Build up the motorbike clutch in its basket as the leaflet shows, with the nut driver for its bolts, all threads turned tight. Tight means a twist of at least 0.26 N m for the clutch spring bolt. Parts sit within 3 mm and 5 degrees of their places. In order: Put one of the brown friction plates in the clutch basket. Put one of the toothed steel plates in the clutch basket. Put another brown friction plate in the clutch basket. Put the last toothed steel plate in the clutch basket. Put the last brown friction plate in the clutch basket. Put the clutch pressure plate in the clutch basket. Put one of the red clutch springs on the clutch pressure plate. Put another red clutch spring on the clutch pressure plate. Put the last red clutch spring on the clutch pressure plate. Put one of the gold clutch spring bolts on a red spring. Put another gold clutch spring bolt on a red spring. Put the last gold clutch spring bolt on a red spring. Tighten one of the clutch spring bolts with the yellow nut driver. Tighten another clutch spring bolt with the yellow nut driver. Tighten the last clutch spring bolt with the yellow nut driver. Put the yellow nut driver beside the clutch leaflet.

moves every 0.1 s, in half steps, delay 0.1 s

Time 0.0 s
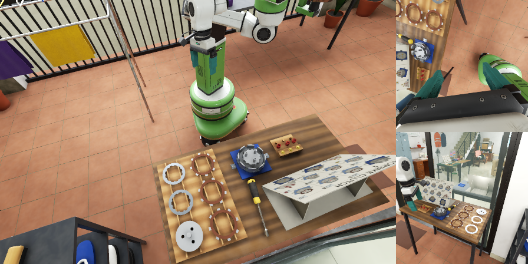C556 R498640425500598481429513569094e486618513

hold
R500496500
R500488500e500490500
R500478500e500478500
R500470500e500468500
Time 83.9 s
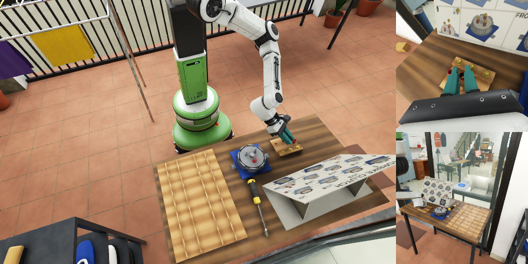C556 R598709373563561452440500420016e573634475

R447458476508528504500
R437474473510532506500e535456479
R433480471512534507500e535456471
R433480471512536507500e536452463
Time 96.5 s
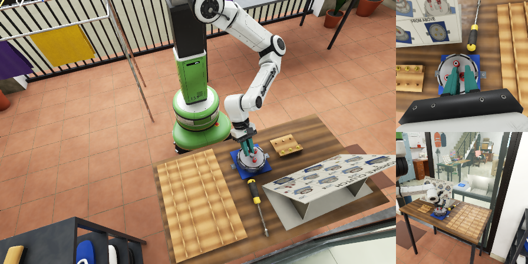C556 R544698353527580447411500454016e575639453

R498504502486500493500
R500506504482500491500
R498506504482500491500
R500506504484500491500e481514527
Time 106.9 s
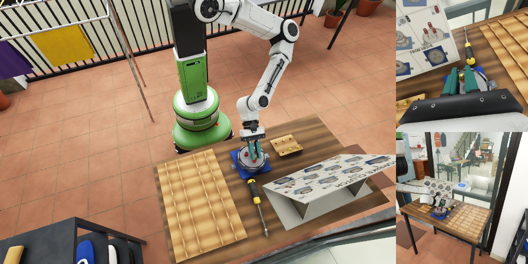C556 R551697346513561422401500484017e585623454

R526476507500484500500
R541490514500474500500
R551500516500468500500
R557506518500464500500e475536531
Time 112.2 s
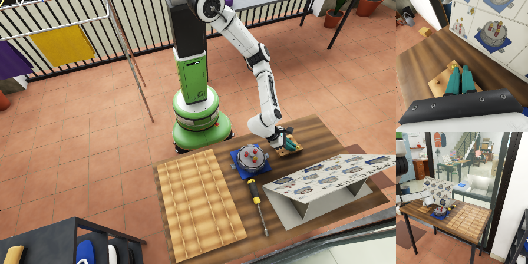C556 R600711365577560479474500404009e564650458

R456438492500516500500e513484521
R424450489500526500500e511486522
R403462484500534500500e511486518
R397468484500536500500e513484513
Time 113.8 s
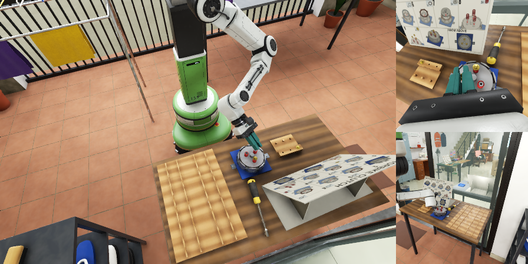C556 R555696358554560442427500432009e569644461

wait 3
R500500500
R500502500
R500506500
R500508500
R500508500
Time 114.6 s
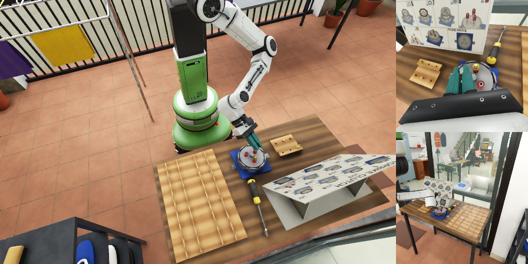C556 R555697358554560442427500432009e569644461

R500508500
R500508500
R500508500
R498508500
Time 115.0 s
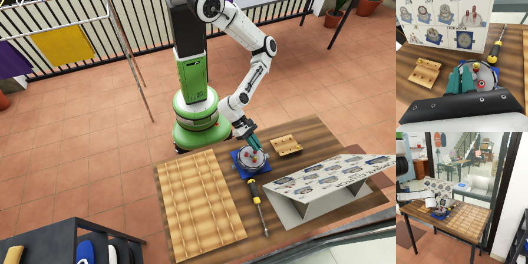C556 R555698358554560442427500432009e569644460

hold
R500500500
hold
hold
R500498500500500500508
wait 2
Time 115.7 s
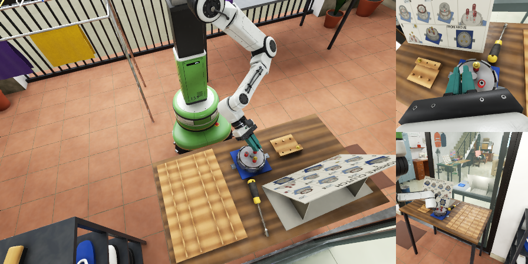C556 R555699358554560442427500432009e569644460

hold
hold
hold
R500492500
R500478500
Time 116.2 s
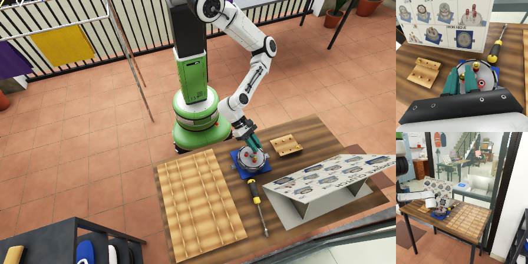C556 R555699357554560442427500432017e569644460

R514472503500496500500e504496508
R540478508500488500500e501496514
R568492513500480500500e501494518
R589504516498476500500e501492518
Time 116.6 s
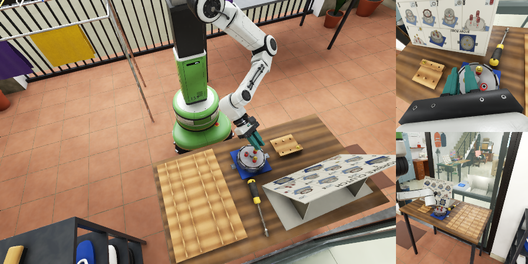C556 R560694358557560445431500428017e570643463

R599512518498472500500e499496516
R603512518500472500500e498498510
R601512518500472500500e498500506
R601512518500472500500e498502500
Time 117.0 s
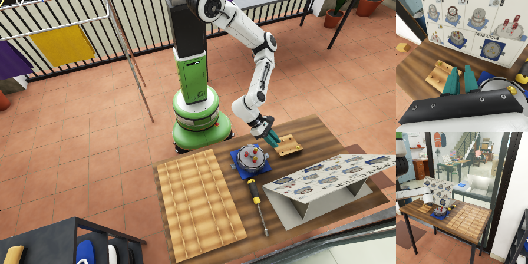C556 R578696362566560455444500417017e569642465

R597518518500472500500e496506494
R593526518500472498500e495510488
R577532515500474498500e493514482
R558534512500480500500e491516482
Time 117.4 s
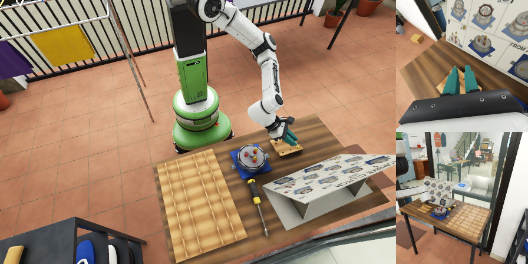C556 R602701366575560472465500406017e568644463

R538530510500486500500
R522522507500490500500
R512510503
R504504500
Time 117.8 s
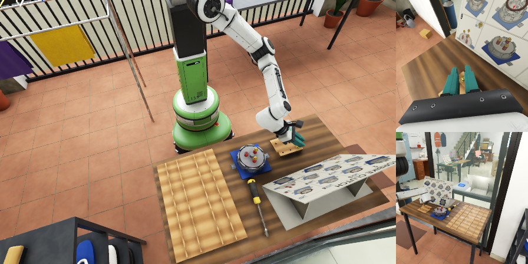C556 R609707368577560479474500403017e567646460

hold
hold
hold
hold
R500516500
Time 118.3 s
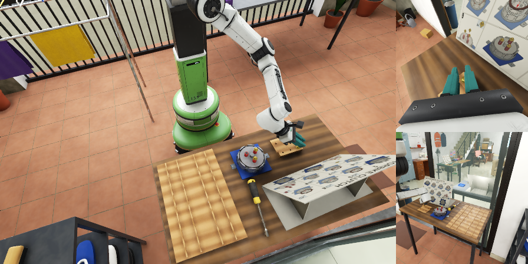C556 R609707368577560479474500403017e567646460

R500534500
R498536500
R498524500
R500512500
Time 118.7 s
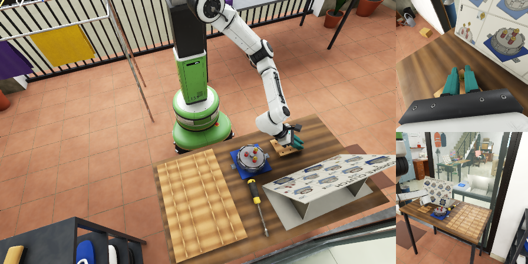C556 R609714367577560479474500403017e566648459

hold
R500500500
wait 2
R500500500500498500493
hold
R500500500500500500500
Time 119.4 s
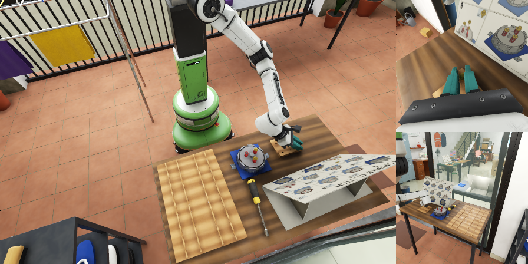C556 R609714367578560480475500403016e565648458

hold
R500500500500500500497
hold
R500500500500500500497
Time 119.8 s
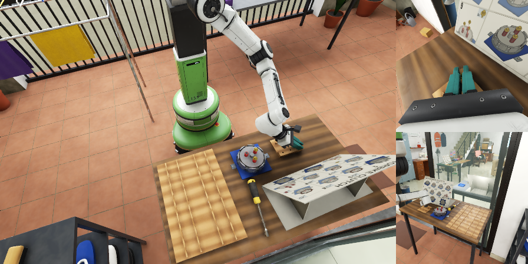C556 R609714367578560480475500403009e565648458

R500500500500500500497
R500490500500500500497
R500474500
R496454500500502500500
R486436497500504500500
R462436492500512500500e511482520
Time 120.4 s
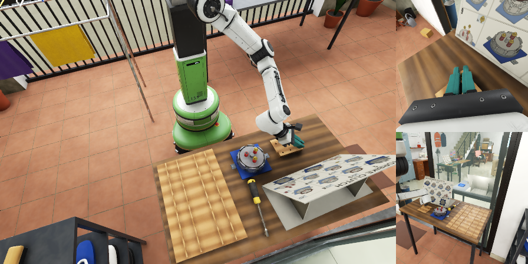C556 R609708367577560479474500403009e568645460

R433448485500522500500e505488522
R409464480500528500500e503490518
R399474478500530500500e506492510
R397478478500532500500e506494504
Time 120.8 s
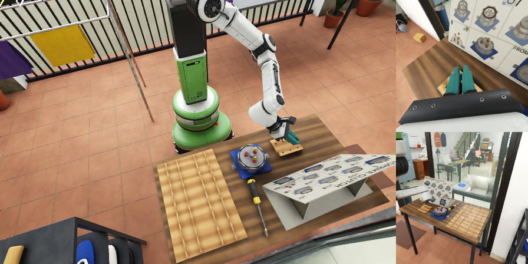C556 R593697364573560467458500409009e569643464

R395480478500532500500e506494498
R395480478500532500500e504496492
R393480479500532500500e505498488
R395486480500532500500e505500484
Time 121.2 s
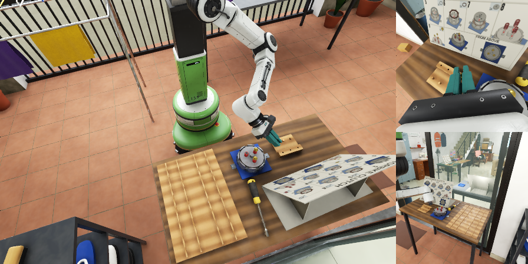C556 R571693359563560451438500421009e570642463

R397496480500532500500e503504478
R407508482500530500500e499508476
R423514485500524500500e497508480
R446516490500516500500
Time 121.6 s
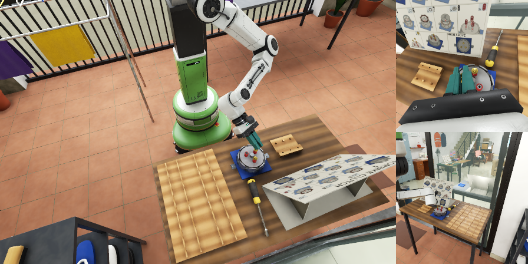C556 R552693356552560439424500435009e570643459

R464514492500512500500
R480510497
hold
hold
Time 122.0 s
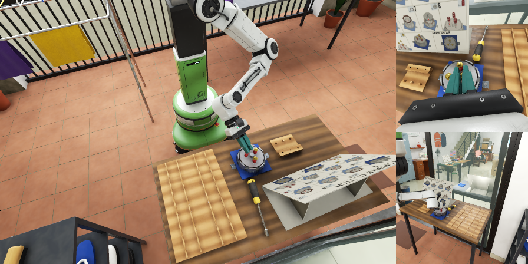C556 R544695354546560434418500442009e570644457

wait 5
R500500500
R500502498
R500504498
R500506500
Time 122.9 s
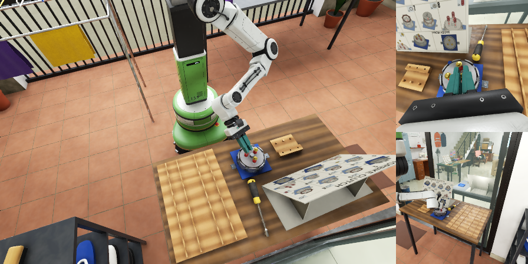C556 R544696354546560435418500442009e569644456

R500508502
R500510500
R500510500
R500508500
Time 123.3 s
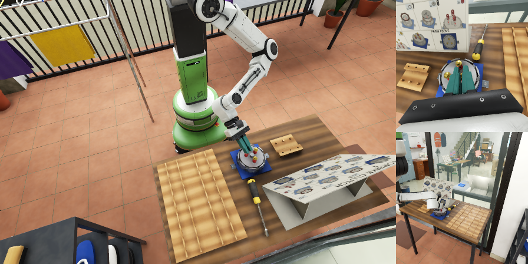C556 R544698354546560434418500442009e569644456

R500506500
hold
hold
hold
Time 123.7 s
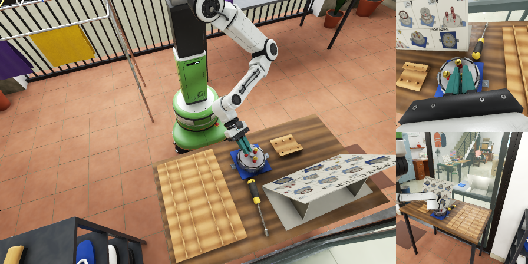C556 R544699354546560435418500442009e569645456

R500498500500502500533
hold
hold
hold
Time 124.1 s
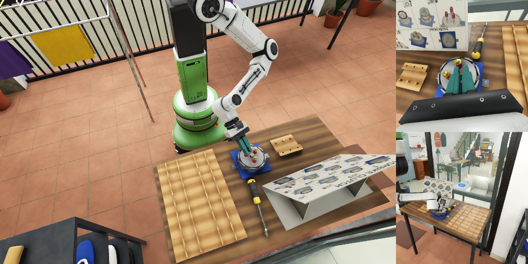C556 R544699354546560434418500443015e570644456

hold
hold
hold
hold
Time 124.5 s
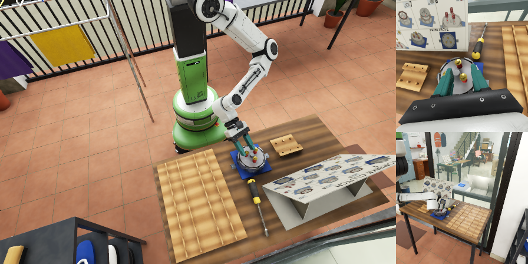C556 R544699354546560434418500443042e570644456

R500496500
R500478500e500500504
R500458496500500502500
R503452478508508506500
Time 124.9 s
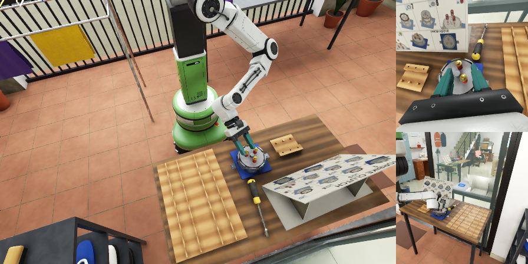C556 R544696354546560434418500443042e570644457

R504460458518518509500
R505488434525526513500e541458432
R505516420533532517500e540452410
R508530414537536518500e539442392
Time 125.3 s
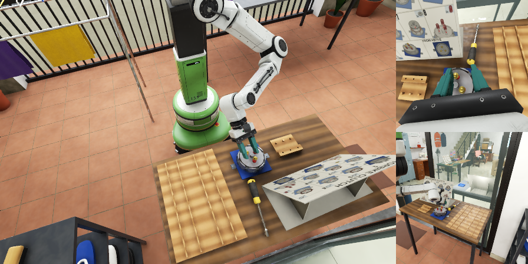C556 R545692341528575440409501458042e578635443

R510532414537536516500e531434383
R510536416536536512500e515440381
R509542424534532509500e497456388
R506552450522520507500
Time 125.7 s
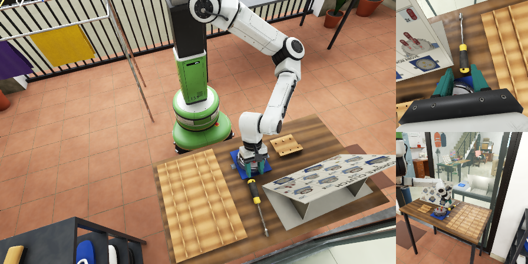C556 R546700324508590458402501482042e581624418

R503558480510508502500
R502548498
R502532502
R502516502
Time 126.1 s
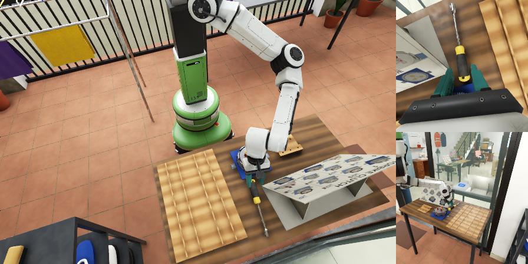C556 R547709321506592462401500486042e578626414

hold
R500500500
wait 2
R498514500
R498530500
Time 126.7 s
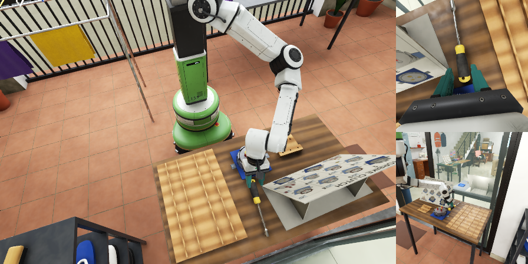C556 R547710321506592461401500486042e578627414

R498534500
R500528500
R500524500
R500522500
